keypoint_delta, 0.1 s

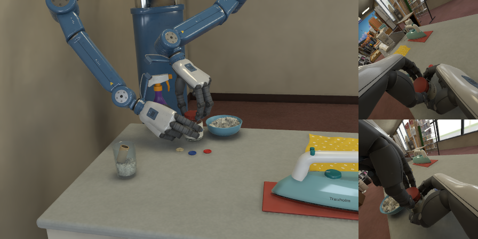R 19 541 1329, 75 57 34, 41 0 -91, 63, tips 21 24 177, 34 108 178, 9 108 178, -14 61 79, -31 60 72. L 24 481 1330, 0 100 0, -76 0 65, 51, tips 22 -28 176, 34 -100 178, 8 -101 178, -14 -61 79, -31 -59 72. Camera 1468, -2 36 93, 100 5 0

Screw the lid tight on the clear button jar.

R501501500505500488493500514t501538491i499480497m500481494r500500500l501500500 L500499500530501503472501496t502463490i498519495m500521493r500500500l501500500
